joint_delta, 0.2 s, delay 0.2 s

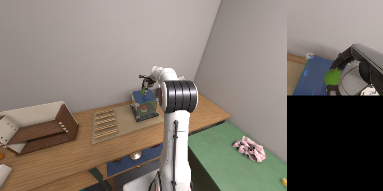R joints 20 20 87 12 41 -26, 748 -154 280, 9 20 -98, 97 -26 3, 42, tips 22 30 177, 33 93 178, 9 93 178, -14 61 80, -31 59 72. Torso joints 588. Base. Camera 24 125 791, 76 -28 -59, -35 -94 0

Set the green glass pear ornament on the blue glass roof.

R499500503502497500485t502519496i499490497m500491497r500500499l501500500 B500500500
